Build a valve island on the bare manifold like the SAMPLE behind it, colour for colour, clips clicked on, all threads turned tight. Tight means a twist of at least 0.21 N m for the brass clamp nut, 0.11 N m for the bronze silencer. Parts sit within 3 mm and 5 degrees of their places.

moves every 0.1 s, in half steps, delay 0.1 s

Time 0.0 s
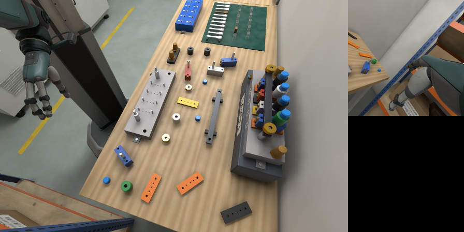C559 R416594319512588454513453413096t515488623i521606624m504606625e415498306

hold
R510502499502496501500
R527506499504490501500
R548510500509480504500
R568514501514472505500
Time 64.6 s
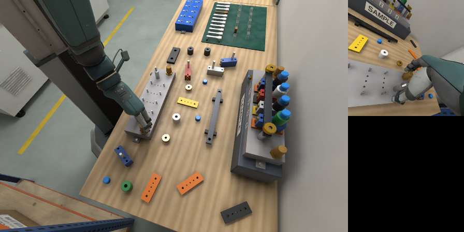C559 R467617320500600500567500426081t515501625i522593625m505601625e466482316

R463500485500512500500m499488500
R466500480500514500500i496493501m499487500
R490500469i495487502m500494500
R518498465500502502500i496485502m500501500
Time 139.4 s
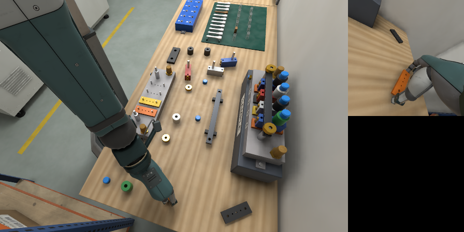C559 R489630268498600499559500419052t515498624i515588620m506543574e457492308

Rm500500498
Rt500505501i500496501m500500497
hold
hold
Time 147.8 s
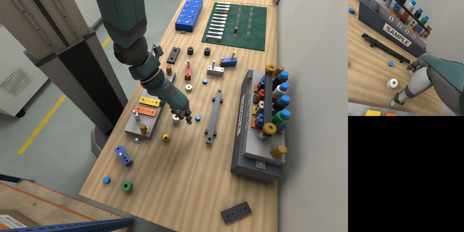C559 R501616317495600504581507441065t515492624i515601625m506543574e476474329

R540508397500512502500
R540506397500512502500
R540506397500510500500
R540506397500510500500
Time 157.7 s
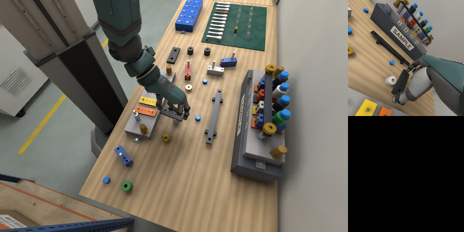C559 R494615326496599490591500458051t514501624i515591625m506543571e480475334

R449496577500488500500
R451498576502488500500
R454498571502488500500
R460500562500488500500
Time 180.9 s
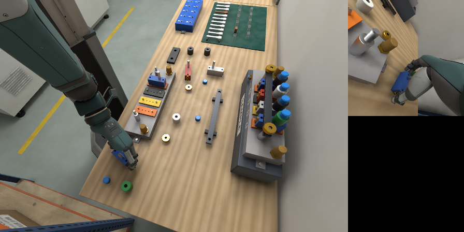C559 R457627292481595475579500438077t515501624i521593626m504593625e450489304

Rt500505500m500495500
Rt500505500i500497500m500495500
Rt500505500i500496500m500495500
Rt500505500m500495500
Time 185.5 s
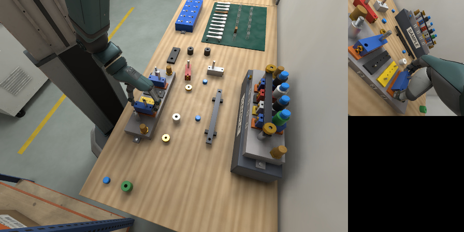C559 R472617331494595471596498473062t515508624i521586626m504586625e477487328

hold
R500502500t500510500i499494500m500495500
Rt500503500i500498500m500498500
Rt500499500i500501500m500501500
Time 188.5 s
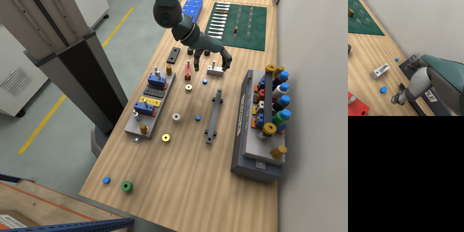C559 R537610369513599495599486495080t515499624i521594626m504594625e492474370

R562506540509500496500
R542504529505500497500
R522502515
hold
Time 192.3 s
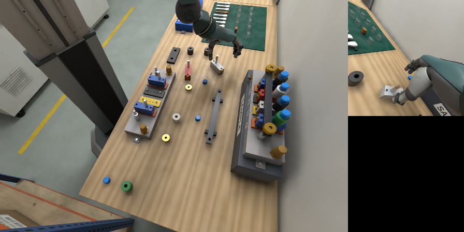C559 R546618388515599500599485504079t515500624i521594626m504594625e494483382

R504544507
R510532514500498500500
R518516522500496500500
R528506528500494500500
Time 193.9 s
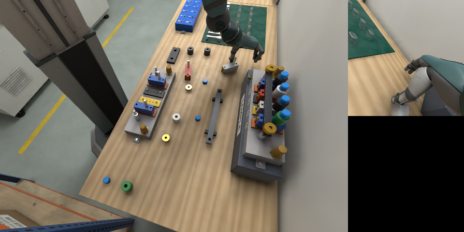C559 R570625390515599501599485505079t515500624i521594626m504594625e494499383

R496484501
R493468504
R483452498494494501500
R471446491487488505500
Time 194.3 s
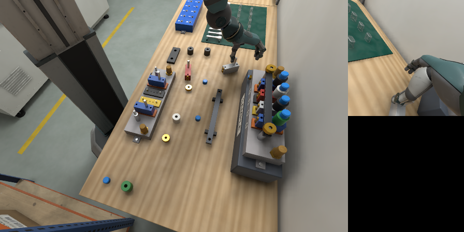C559 R568618390514599498599486508079t515500624i521594626m504594625e494492383

R459456484482484509500
R452474481480480511500
R452488483480480511500
R457496484482482511500
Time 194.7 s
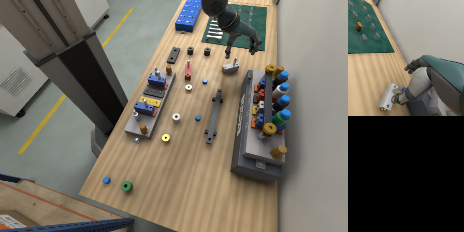C559 R558613386509599486597495523079t515500624i521594626m504594625e493481382

R468498487486486510500
R479498491491490506500
R488500495
hold
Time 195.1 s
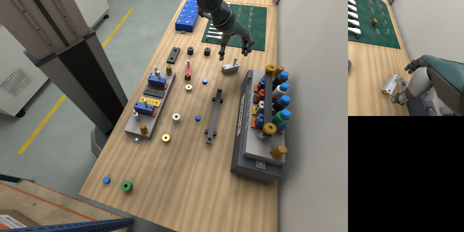C559 R554613384506598481596500529079t515500624i521594626m504594625e493478382

hold
hold
hold
R504512499
R510526499502502501500
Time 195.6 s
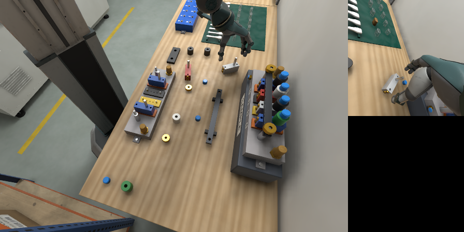C559 R554613384506598481596500529079t515500624i521594626m504594625e493479381

R508534500
R504534501502502500500
R500534500
R498536500
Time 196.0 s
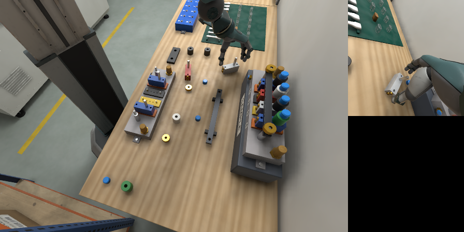C559 R555622384505598482596500527079t515500624i521594626m504594625e494486381

R500534500
R500528500
R498516500
R500506500
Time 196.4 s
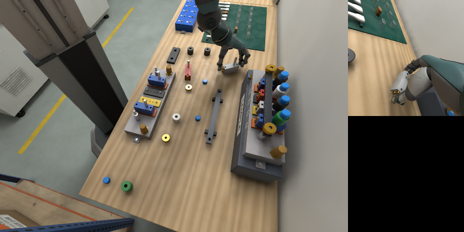C559 R555626384505598482596500527079t515500624i521594626m504594625e494492381

hold
hold
Rt500505500i500497500m500495500
hold
Rt500505500i500497500m500495500
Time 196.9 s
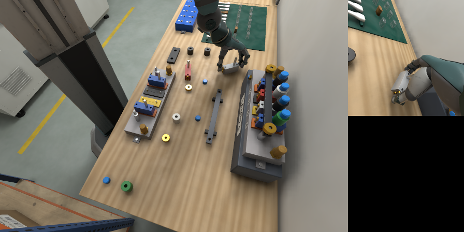C559 R555627384505598482596500527074t515502624i521592626m504591625e494492381

Rt500505500i500497500m500495500
Rt500505500i500497500m500495500
Rt500501500i500497500m500495500
Rt500499500i500497500m501500500
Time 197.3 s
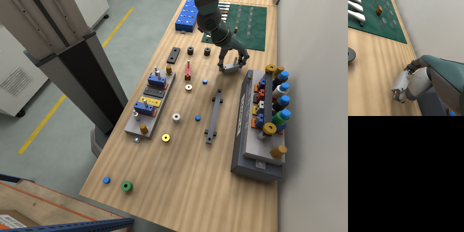C559 R555627384505598482596500527066t516507624i521588626m504586625e494492381

Ri500497500m500501500
Ri500497500
Ri500496500
Rt500501500i500501500
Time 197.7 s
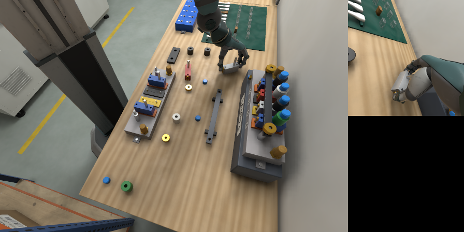C559 R555627384505598482596500527065t515506624i521586626m504587625e494492381

Rt500507500i500498500m500498500
Rt500512500i500495500m500496500
Rt500514500i499492500m500495500
Rm500495499
Rt500513499i500491499m500494499
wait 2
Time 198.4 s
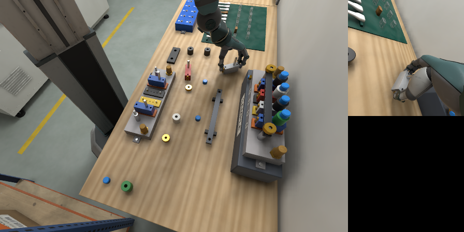C559 R555627384505598482596500527062t515508624i521585625m504585625e494492381

hold
R493482496
R483468490500502500500
R457462476500504500500
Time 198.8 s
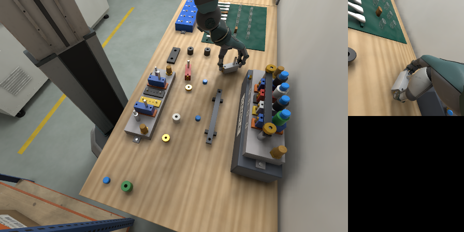C559 R554624384505598482596500527062t515508624i521585625m504585625e494488381

R428466460500508500500
R412468452500510500500
R409470449500512500500
R408470447500512500500
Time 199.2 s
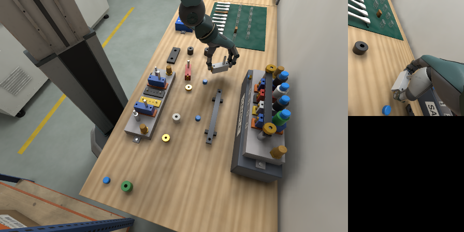C559 R535616374505598482598499519062t515508624i521585625m504585625e493478375

R406468445500514502500
R406468445500514502500t501514500
R406468445500516500500
R406470445500518500500
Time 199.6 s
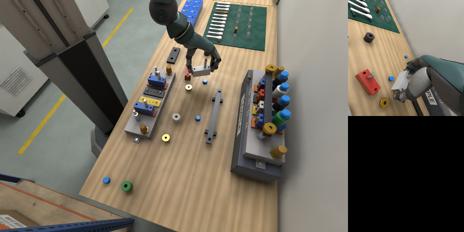C559 R517610364503598481600499510062t515508625i521585625m504585625e490470367

R406472445500518502500
R405476443500520502500
R405486443500522500500
R403500444500526500500
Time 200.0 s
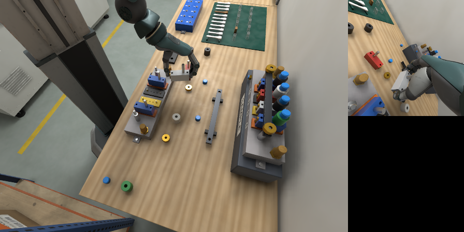C559 R495605352500598481600499493062t515508625i521585625m504585625e487467355

R403512444500526500500
R408518445498528500500
R419522450498526500500
R444528467500518502500
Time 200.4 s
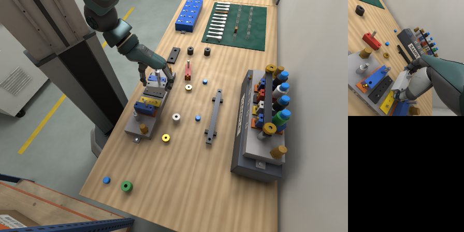C559 R477609342496598482597499474062t515508625i521585625m504585625e483475340

R471530483500510502500
R490520492
hold
hold
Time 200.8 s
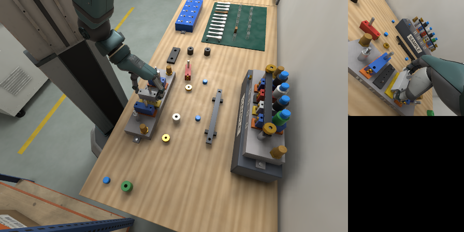C559 R475613341495598482596500471062t515508625i521585625m504585625e482481336

hold
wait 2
R500502498
R499506496502502501500
R499510496
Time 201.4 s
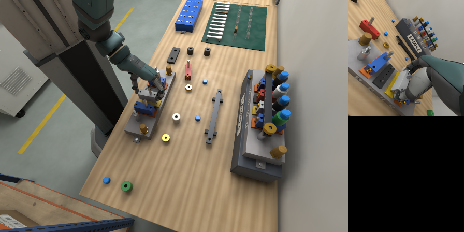C559 R475614341494598482596500471062t515508625i521585625m504585625e482481335

R500510498
R498510500
R498510500500500500500
R500510500
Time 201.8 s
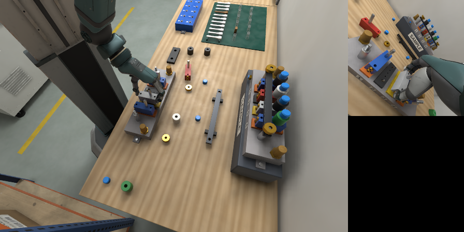C559 R475616340494598483595501470062t515508625i521585625m504585625e482483335

R500510500
R500506500
hold
hold
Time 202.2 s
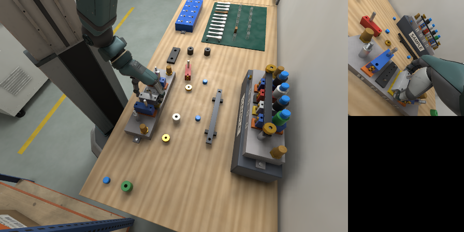C559 R475617340494598483596501470062t515508625i521585625m504585625e482484335

Rt501507500i500496500m500498500
R500500500t500499500i500499500m500499500
Rt500498500i500502500m500502500
Rt500496500i500504500m500504500
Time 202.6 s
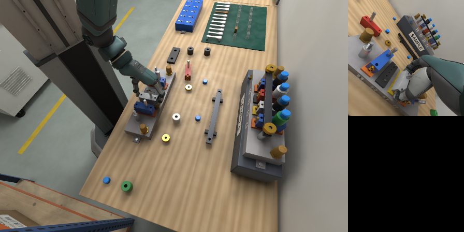C559 R475617340494598483596501470065t515505625i522586625m504586625e482484335

Rt500493500i500509500m500509500
Rm500507500
Rt500497500i500504500
hold
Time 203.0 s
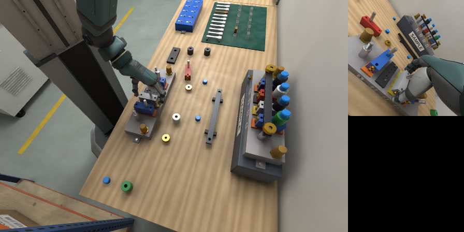C559 R475617340494598483595501470080t515499625i522594625m504594625e482485335

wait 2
R500488500
R500466500
R503440503500498500500
R509418512500496498500
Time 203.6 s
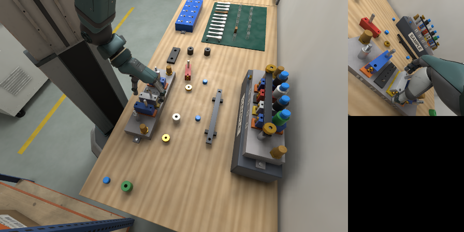C559 R475613341494598483596501470080t515499625i522594625m504594625e481477336

R528422530503490495500
R552448557504482493500
R569474576506478490500
R576484582508478490500
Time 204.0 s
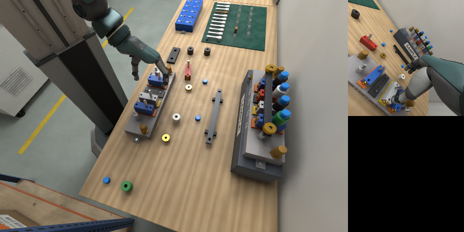C559 R482599349499599484598498479080t515499625i522594625m504594625e484464349

R577496584508478490500
R573512585510480491500
R573524585510484491500
R574530582510484491500
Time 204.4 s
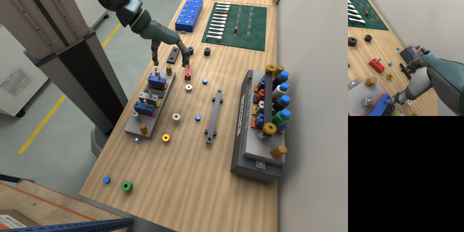C559 R500600368508599492599491495080t515499625i522594625m504594625e489465367

R572530581510486491500
R569530577510488491500
R555532564509492494500
R535534541507496496500
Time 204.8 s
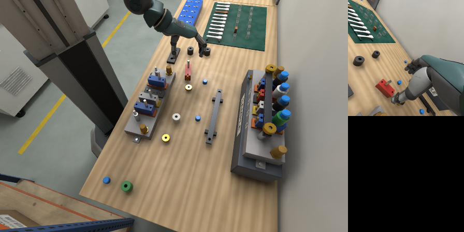C559 R514606382514599498599486502080t515499625i522594625m504594625e492471379

R516528521503498497500
R504514507
hold
hold
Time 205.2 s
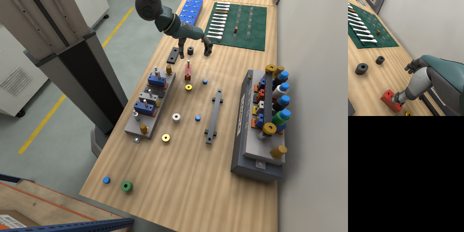C559 R517611386515599500599485503080t515499625i522594625m504594625e493476381

hold
hold
R500520500
R500542500
R500554500
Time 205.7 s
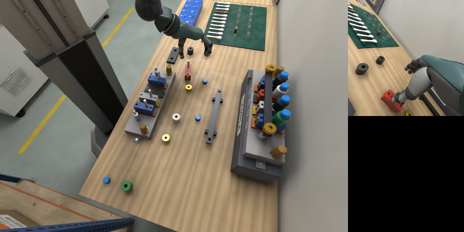C559 R517615386515599500599485503080t515499625i522594625m504594625e493480381

R500554500
R504546501
R514534505
R527518508500498500500
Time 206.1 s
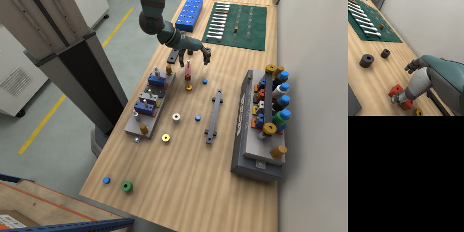C559 R518625386515599501599485503080t515499625i522594625m504594625e494489382

R537506507
R544498503
R545498497500502500500
R544498487500504500500
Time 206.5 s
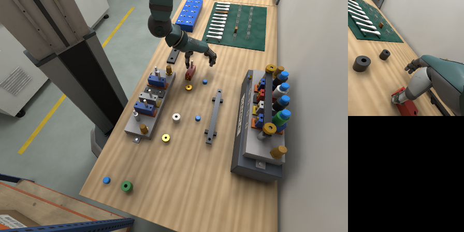C559 R527625387515599501599485504080t515499625i522594625m504594625e494489382

R540500480500504500500
R535500475500506500500
R530500472500506500500
R524498471500506500500
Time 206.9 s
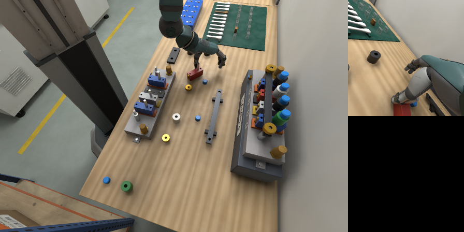C559 R534625383515599500599485500080t516499625i522594625m504594625e494489379

R516500475500506500500
R510500483
R502496493
R499482502
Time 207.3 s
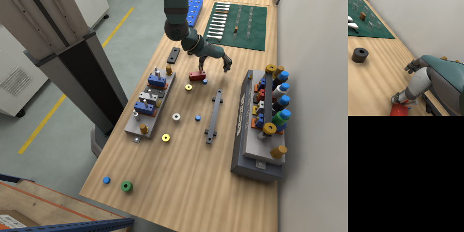C559 R537625379515599500599485497080t516499625i522594625m504594625e494489376

R493464506500498500500
R482444501497496503500
R467434492494494508500
R447454485489492515500
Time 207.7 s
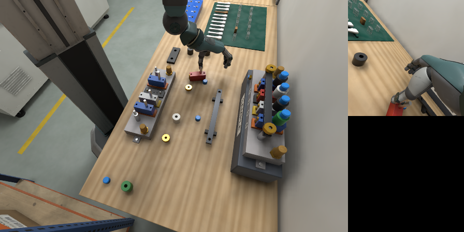C559 R534617379513599498599487499080t516499625i522594625m504594625e493478376

R431482480488488517500
R436498483488490517500
R455500486493492512500
R478500493496496507500
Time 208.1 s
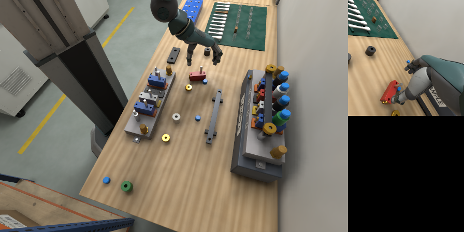C559 R521612376503600491600498507080t516499625i522594625m504594625e492472374

hold
hold
hold
hold
R503514497
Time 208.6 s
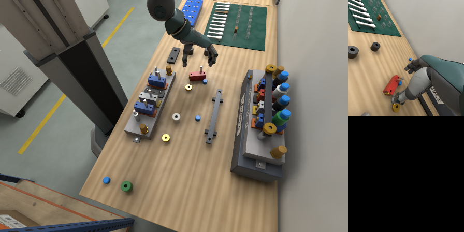C559 R520613375501599490600500508080t516499625i522594625m504594625e492472374

R508526498500502500500
R506534499
R502536500
R498536500500500500500
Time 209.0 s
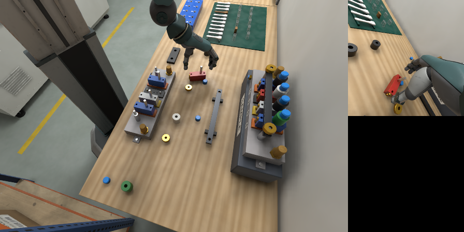C559 R521618375501600490600500507080t516499625i522594625m504594625e493478374

R500534500
R500532500
R498528500
R500518500
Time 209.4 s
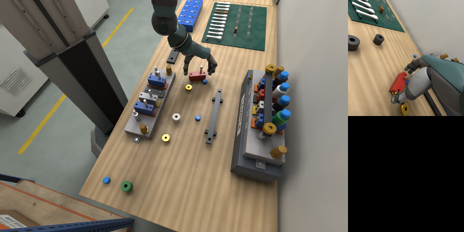C559 R521626375501600490600500507080t516499625i522594625m504594625e494485374

hold
hold
hold
Rt499503500i499495500m500495500
hold
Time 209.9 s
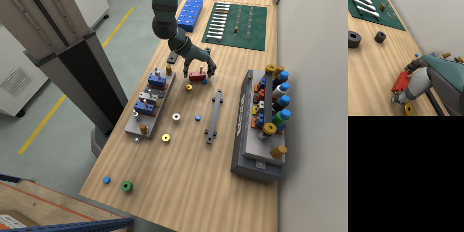C559 R521627375501600490600500507078t515500625i521593625m504593625e494486374

Rt500503500i500495500m500495500
Rt500503500i500495500m500495500
Rt500503500i500495500m500495500
Rt500503500i500495500m500495500
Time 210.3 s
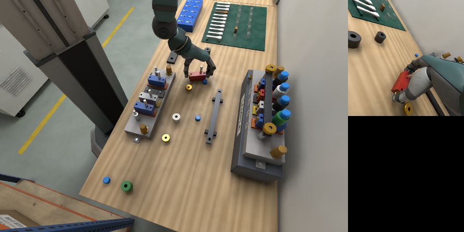C559 R521627375501600490600500507067t515504625i521586625m504586625e494486374

Rt500503500i500495500m500495500
Rt500499500i500499500m501500500
Rt500504500i500498500m500499500
Rt500510500i500495500m500498500
Rt500514500i500492500m500496500
Rm500496499
Rt501514499i500491499m500494499
